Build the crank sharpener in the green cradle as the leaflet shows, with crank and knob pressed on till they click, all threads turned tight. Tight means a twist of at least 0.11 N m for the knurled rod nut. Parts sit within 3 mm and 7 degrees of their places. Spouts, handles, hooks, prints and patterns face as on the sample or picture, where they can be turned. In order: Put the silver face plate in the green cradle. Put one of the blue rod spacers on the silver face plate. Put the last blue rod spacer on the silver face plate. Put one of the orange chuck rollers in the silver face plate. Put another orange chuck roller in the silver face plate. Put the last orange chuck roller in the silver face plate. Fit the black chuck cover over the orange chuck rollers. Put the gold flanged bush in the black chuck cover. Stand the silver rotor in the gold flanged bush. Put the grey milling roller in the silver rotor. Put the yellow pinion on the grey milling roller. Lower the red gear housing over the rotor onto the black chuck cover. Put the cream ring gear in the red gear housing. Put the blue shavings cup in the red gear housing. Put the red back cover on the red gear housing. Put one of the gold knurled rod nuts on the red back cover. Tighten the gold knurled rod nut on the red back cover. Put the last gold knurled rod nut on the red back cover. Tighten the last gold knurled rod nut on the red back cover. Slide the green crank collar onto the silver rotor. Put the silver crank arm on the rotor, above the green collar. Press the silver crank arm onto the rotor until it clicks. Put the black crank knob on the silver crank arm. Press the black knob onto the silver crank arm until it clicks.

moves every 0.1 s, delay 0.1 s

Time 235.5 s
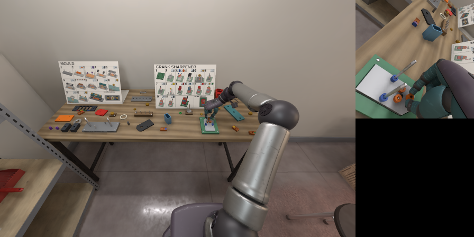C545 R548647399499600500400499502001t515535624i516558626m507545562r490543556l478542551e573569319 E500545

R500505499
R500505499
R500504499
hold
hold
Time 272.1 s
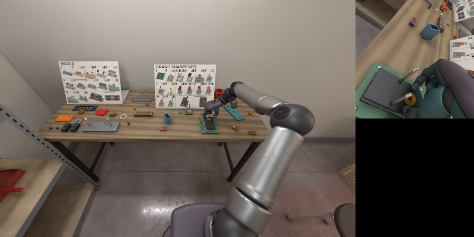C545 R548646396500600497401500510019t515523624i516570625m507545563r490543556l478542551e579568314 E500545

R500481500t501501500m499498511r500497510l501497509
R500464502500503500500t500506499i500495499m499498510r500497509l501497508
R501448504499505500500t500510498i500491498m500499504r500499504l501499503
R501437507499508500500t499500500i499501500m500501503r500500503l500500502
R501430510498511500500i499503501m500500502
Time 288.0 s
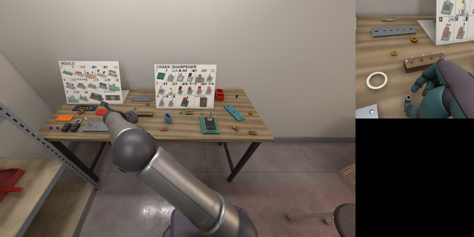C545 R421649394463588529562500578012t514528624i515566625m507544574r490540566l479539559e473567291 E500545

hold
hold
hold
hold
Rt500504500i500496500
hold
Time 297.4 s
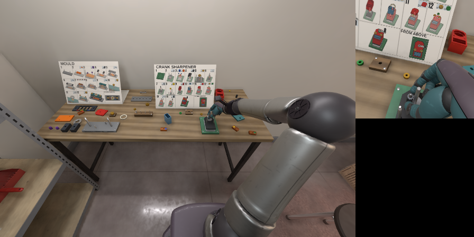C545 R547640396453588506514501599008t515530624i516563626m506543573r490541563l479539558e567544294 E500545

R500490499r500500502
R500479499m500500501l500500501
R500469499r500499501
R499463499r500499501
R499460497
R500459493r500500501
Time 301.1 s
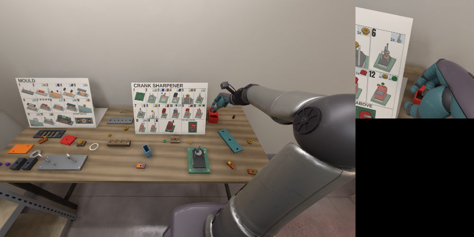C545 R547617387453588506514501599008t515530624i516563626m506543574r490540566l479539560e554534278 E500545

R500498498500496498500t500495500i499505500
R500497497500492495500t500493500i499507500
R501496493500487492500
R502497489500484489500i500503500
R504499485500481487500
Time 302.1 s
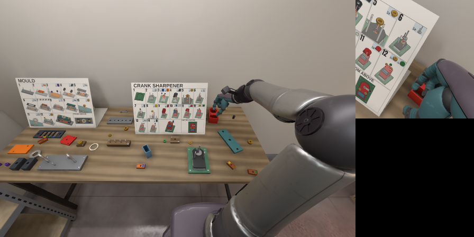C545 R550617380474596495481500598018t515524624i515570626m506543574r490540566l479539560e554534277 E500545

R513507496505478487500
R514508499506478487500
R516509503506479488500
R516510507507479488500
R518510511508479489500
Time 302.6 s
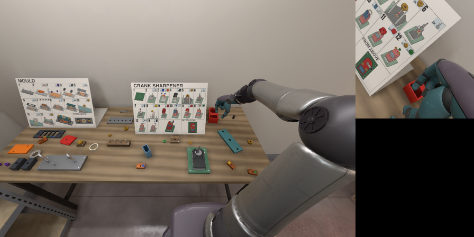C545 R556620379493600496453500589018t515524624i515570626m506543574r490540566l479539560e558536278 E500545

R519511515509478489500
R520512519509478489500
R520513523510479490500
R521513527510479491500
R522513530511479491500
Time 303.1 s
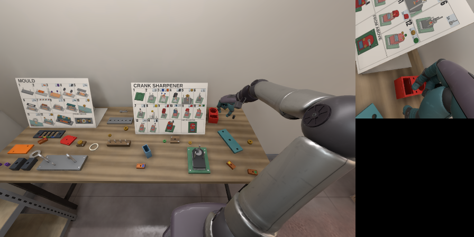C545 R563625386508599507430500571018t515524624i515570626m506543574r490540566l479539560e566540285 E500545

R523514534512479492500
R523515537512479492500
R524517541513479493500
R524518544513479494500
R524519546513478495500
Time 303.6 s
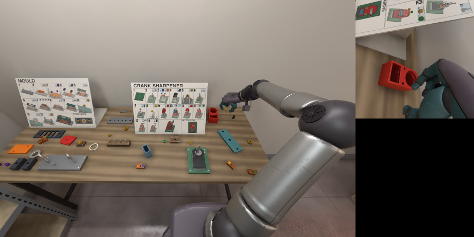C545 R573630400514596525413500548018t515524624i515570626m506543574r490540566l479539560e577551295 E500545

R524520548513478495500
R523522548514478496500
R522524548514479497500
R520526543514480498500
R516527536513482499500
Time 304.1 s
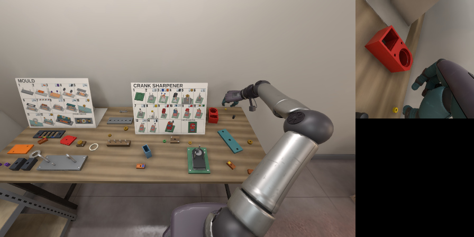C545 R582638419509589545402500520018t515524624i515570626m506543574r490540566l479539560e587571310 E500545

R511527524510486499500
R507524514507491499500
R503516506504495499500
hold
hold
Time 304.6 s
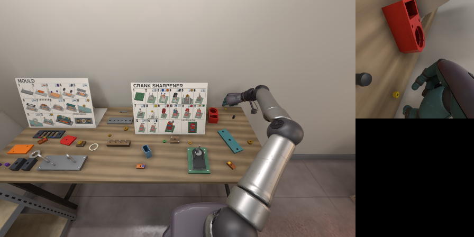C545 R586648430501582557400500502018t515524624i515570626m506543574r490540566l479539560e589589319 E500545

R499500499
hold
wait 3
R499499498
hold
hold
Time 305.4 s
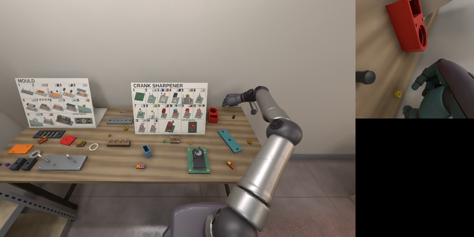C545 R586649430501582557400500502018t515524624i515570626m506543574r490540566l479539560e589590320 E500545

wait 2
R499503499
R499507499
R499511499
R500512499
R500512498
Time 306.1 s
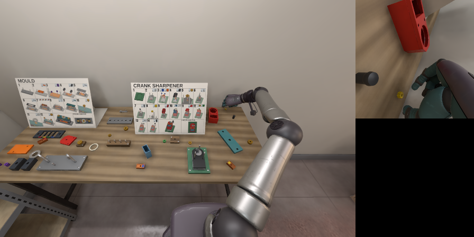C545 R586651430501582557400500502018t515524624i515570626m506543574r490540566l479539560e590590320 E500545

R500512498
hold
R499505499
hold
hold
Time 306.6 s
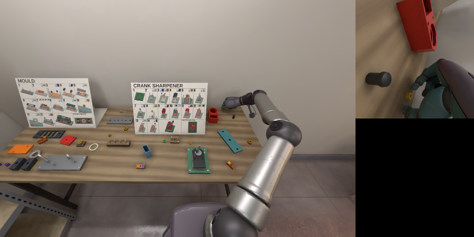C545 R586655430501582557400500502018t515524624i515570626m506543574r490540566l479539560e590592320 E500545

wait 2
Rt500505500i500495500
hold
Ri500494500
Rt500504500i500493499
hold
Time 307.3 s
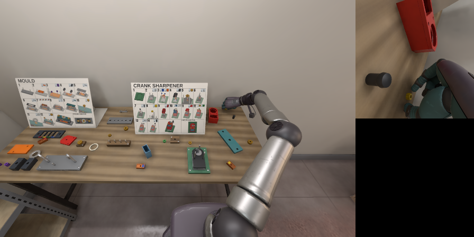C545 R586655430501582558400500502012t515528624i515566626m506543574r490540566l479539560e590592320 E500545

Rt500503500i501494500
Rt500503500
Rt501503500i501495500
Rt500504500i501493499
Rt500504500i501492499
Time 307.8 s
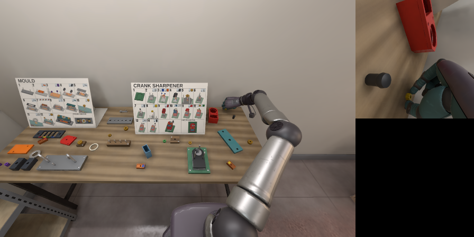C545 R586655430501582558400500502004t515533624i515560626m506543574r490540566l479539560e590592320 E500545

Rt500504500
Rt501502499i501496498
Rt501506498i501492497m500500497r500500497l501501498
hold
Rt501507498m500500497r500500497l501500497
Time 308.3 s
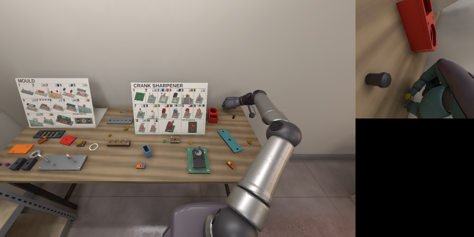C545 R586655430501582558400500502001t515534624i516557625m506544573r490540565l479539559e590592320 E500545

Rm500500497r500500497l500500497
Rm500500497r500500497
Rm500500497r500500497l500500498
Rm500500497r500500497l500501498
hold
Rm500500497r500501498l500501498
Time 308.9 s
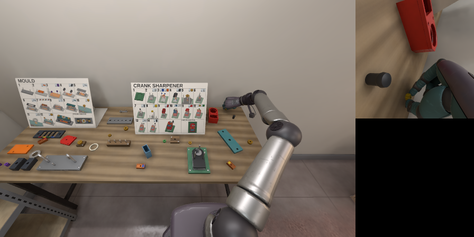C545 R586655430501582558400500502001t515535624i516557626m507544567r490540559l478540554e590592320 E500545

hold
hold
Rm500501499r499501499l500501499
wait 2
R500500496
R499499492
R498499485
R497499479
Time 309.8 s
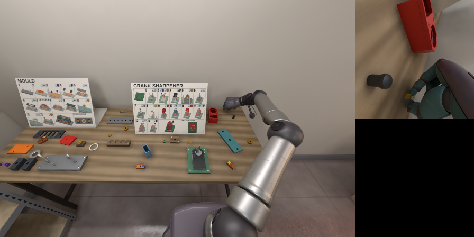C545 R586655429501582558400500502001t515535624i516557625m507545564r490542557l478542552e591591319 E500545

R497499475
R497499475t502506498i501494498
R497500478t502504499i500496499m500499501r500500501l501499501
R497500483m500499502r500500502l501499502
Rm500499503
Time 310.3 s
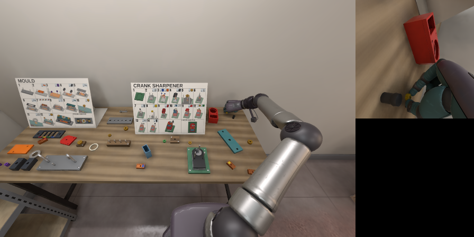C545 R585655420501582558400500502001t515535624i516557626m507544565r490542558l478541552e595584312 E500545

Rr500500502
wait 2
Rt501503499i501496499l500500501
Rt500501500i500499500l500500501
Rt500499500i500501500l500500499
Rt500497500i499503500l500500499
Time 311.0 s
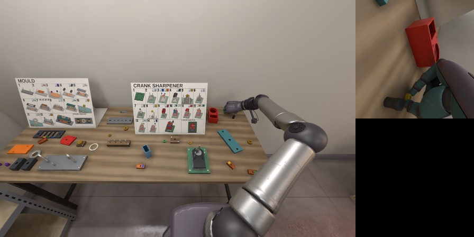C545 R585655418501582558400500502002t515534624i516557626m507544568r490542560l478541555e596583310 E500545

Rt500495500i499506500
R499500499t500488500i499515499m500500502r500500502l501499502
R499500499t500492500i499516499m500499503l501499504
Ri500514499m500499504
Ri500505500r500500502l500500503
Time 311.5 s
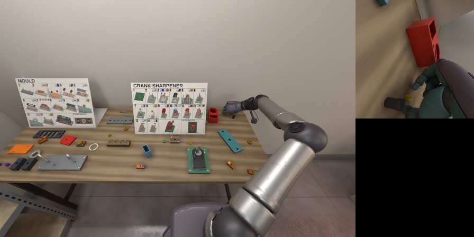C545 R585655418501582557400500502019t514524624i515572625m507543570r490542562l479539556e596583310 E500545

Ri500498501m499501503r500500502
Ri500495501r500500502l500500502
Rt501501500i501500500m500501502r500499503
Rt501506499i501496499m500500499r500499500l501500500
Rt500505499m500500497r500499498l501500498
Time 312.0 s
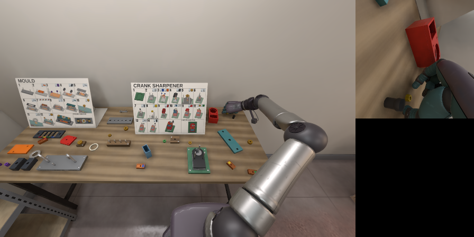C545 R585655418501582557400500502020t515524624i515574625m506544574r490541565l478539559e596583309 E500545

Rt500503500r500500497
Rm500500497r500500497l500500497
Ri500499500m500500498r500501498
Rm500500498r500501498l500501498
R500498499i500499500
R500492499
R500484499
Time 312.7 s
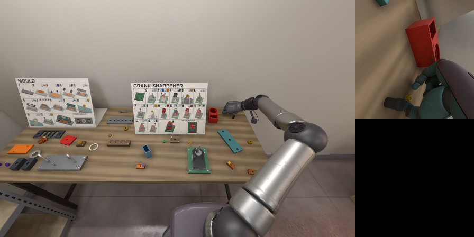C545 R585655418501582557400500502014t515528624i516570625m506544568r490541561l478540555e596583309 E500545

R499478500t500496501i499500501m500500506r500499505l501498503
R499477499
R499483499
Rt500498500l500500502
hold
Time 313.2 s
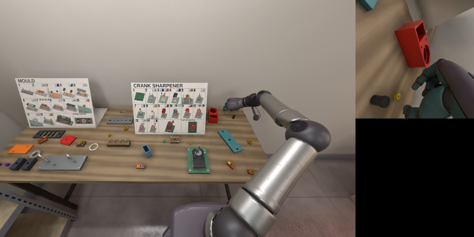C545 R585648418501582557400500502018t515524625i515570626m506543574r490540565l479538558e595580309 E500545

hold
hold
R499493499
R499486499
R499481499
R499482499
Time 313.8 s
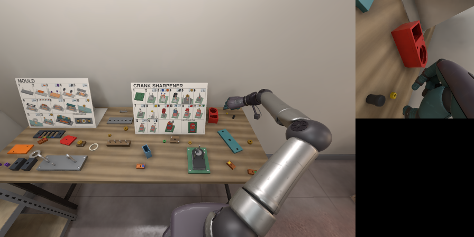C545 R585645418501582557400500502019t515523625i515570626m506543574r490540566l479539559e594579308 E500545

R499487499
hold
hold
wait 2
Rt500499500i500502500
Rt500492501i500510501
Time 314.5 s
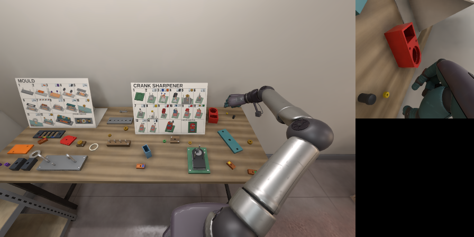C545 R585641418501582557400500502019t515523625i515570626m506543574r490540566l479539559e593577308 E500545

Rt501483501i500518501
Rt501473500i500527499
Rt501476499i501522498
hold
Rt499490498i500507498
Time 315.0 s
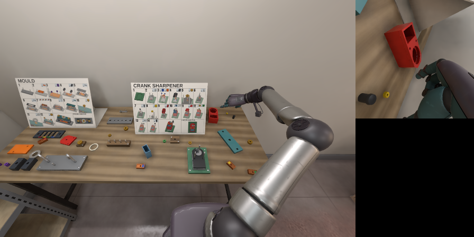C545 R585642418501582557400500502063t516495625i515600625m506544574r490540566l479539559e593577308 E500545

hold
Rt500496499
hold
hold
R499498500498504500500t500512501i500484500
R499497500497509500500t500513502i500483499
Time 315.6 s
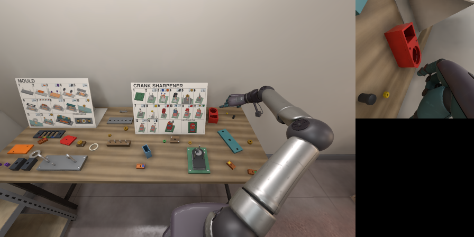C545 R585642418501582557400500502071t515488623i515604624m506544574r490540566l479539559e593577308 E500545

R498497501494515501500t500514501i500486495
R498498501493519501500i501487483
R498499501492522502500t500503498i501489485
R497500501491524502500t500505494i501490490
R497501501491525503500t500510486i501490497
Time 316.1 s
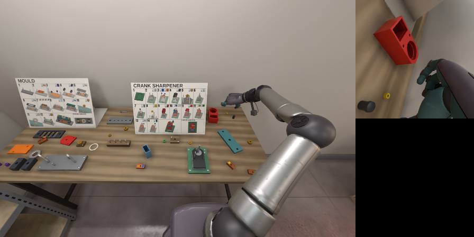C545 R585641419511587549403500523041t516504624i516577609m506544574r490540566l479539559e590572307 E500545

R497502501491525503500t500511484i501495500
R498503501491525504500t501510487i501495500
R498503501492524504500t501509494i501496500
R499503501492525505500t501510498i500496500
R499503501493525505500t500501499i500499499
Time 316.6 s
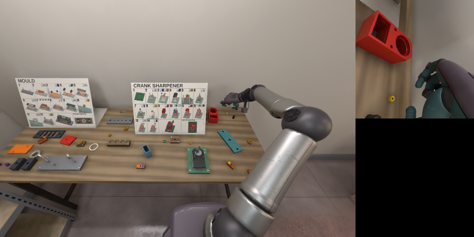C545 R584643419520592532416500554020t517520607i518567608m506544574r490540566l479539559e584566308 E500545

R499503500493525506500t500501499i500497499m500500497r500500498l500501498
R499503500493524506500t500502500i500499500m500500501r500500501l500501500
R499504499493524507500m500500501r500500501l500500501
R499505499494524507500t501504501
R500505499495525508500t500501500i500498500r500500499
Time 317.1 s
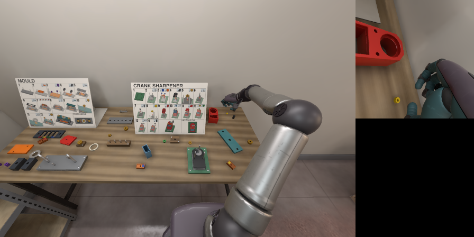C545 R584645418520597516438500579014t517525606i517566608m506543574r490540566l479539560e576562310 E500545

R500505498495525508500t500503499i500496499m500500497r500500497l501500498
R500505498496525508500t500501500i500499500m500500499r500500499l501500500
R500506497496525508500i500502500m500500501r500500501
R500507498497525509500m500500502l500500501
R501508497498524509500
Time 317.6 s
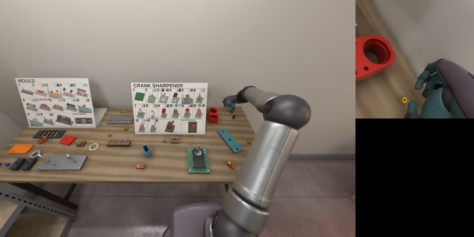C545 R584647417512599504468500595012t517528607i518565607m506543574r490540566l479539560e569559313 E500545

R501510497498523509500
R500512497499522508500
R501513498499518506500
R500514498500513505500
hold
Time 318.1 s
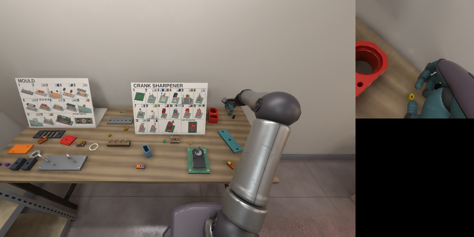C545 R584652417502600500497500600012t517528607i518566607m506543574r490540566l479539560e564558315 E500545

R500506499
hold
hold
hold
hold
R505505504
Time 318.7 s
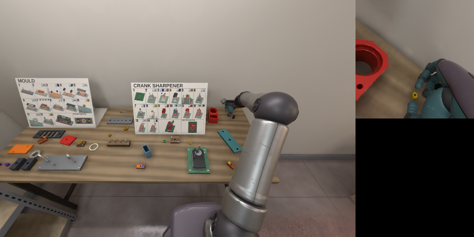C545 R584654417500600500501500600012t517528607i518566607m506543574r490540566l479539560e563559316 E500545

R509510508
R509515508
R506514505
R502510501
hold
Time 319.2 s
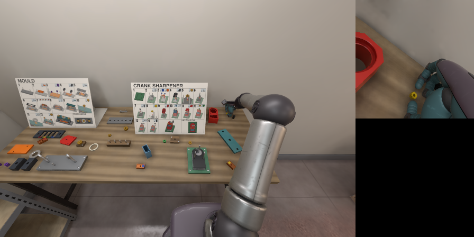C545 R586659419500600500501500600012t517528607i518566607m506543574r490540566l479539560e565563318 E500545

hold
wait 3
Rt500505500i500495501
hold
hold
Rt500502500i500495500
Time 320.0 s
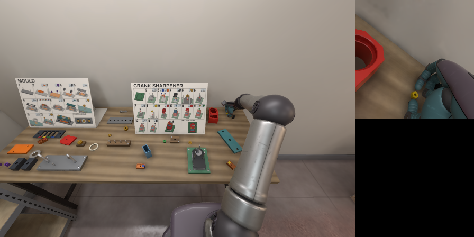C545 R586659419500600500501500600007t517531607i518563608m506543574r490540566l479539560e566563319 E500545

Ri500495500
Rt500502500i500495500
Rt500503500i500497500
Rt500500499i500499499m500500499
Rt501502498i501497498m500500497r500500497l500500498
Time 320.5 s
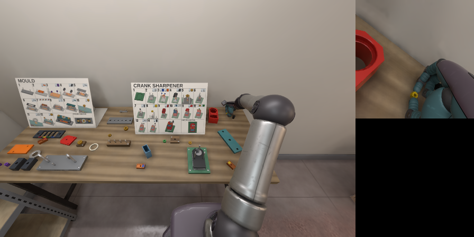C545 R586659419500600500501500600002t517533607i518558608m506543574r490540566l479539560e566563319 E500545

Rl501500497
Rt501504498i501496499m500500497r500500497
Rm500500497r500500497l501500497
Rt500503499m500500497r500500497
Rm500500497r500500497l500500498
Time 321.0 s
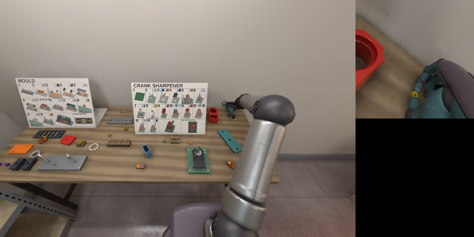C545 R586659419500600500501500600001t518534606i519557607m506543570r490540562l479539556e566563319 E500545

Rm500500497r500500497l500501498
hold
Rm500501498r500501498l500501498
hold
R500495499
R500486499m500500499r499502499l500501499
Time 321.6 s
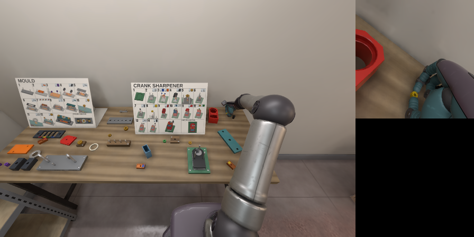C545 R586659419500600500501500600002t518534606i519557608m506544565r490541558l479540553e566563319 E500545

R500479499
R500475500
R500479499
hold
hold
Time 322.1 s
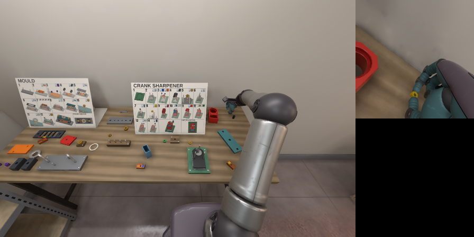C545 R586652419500600500501500600002t518534606i519557608m506544565r490543557l478541552e564561317 E500545

hold
hold
B499501500
B491505500
B478513500
B465521500
